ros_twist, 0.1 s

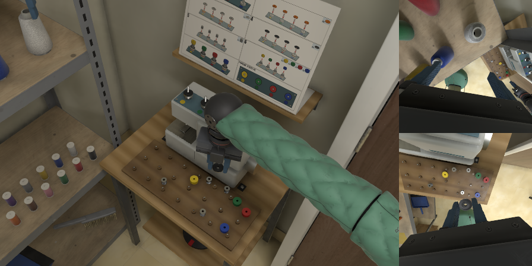R 697 -474 929, 0 0 -100, -33 -94 0, 29. L 902 -9 1260, 0 0 -100, 0 -100 0, 110. Camera 178 -373 1715, 63 -6 -78, -7 -100 2

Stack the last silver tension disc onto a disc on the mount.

right_twist: {linear: {x: 0.152, y: -0.070, z: 0.149}, angular: {x: 0.00, y: 0.01, z: -0.56}}
right_gripper: {position: 0.027}
left_twist: {linear: {x: 0.000, y: 0.000, z: 0.000}, angular: {x: 0.00, y: 0.00, z: 0.00}}
left_gripper: {position: 0.110}
